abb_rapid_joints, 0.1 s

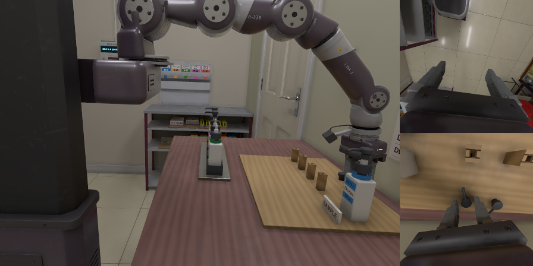R joints 93 87 -7 56 2 40 -16, 41 -744 36, 2 -8 -100, 98 21 0, 37. L joints 9 26 7 107 0 40 -9, 442 245 273, 0 0 -100, 0 100 0, 94. Torso joints 843. Base. Camera -554 -312 310, 97 -2 -25, -1 -100 4
T_ROB_R: MoveAbsJ [92.6,87.2,-7.5,55.7,2.1,39.8,-16.1], vmax, fine, tool0;
T_ROB_R: g_MoveTo 37.1;
T_ROB_L: MoveAbsJ [8.7,26.4,6.7,107.2,0.1,39.8,-8.7], vmax, fine, tool0;
T_ROB_L: g_MoveTo 94.0;
Set_torso [843.2];
Set_base [0.0,0.0,0.0];

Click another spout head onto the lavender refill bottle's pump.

T_ROB_R: MoveAbsJ [92.6,88.5,-7.4,54.5,2.1,39.4,-16.1], vmax, fine, tool0;
T_ROB_R: g_MoveTo 37.6;
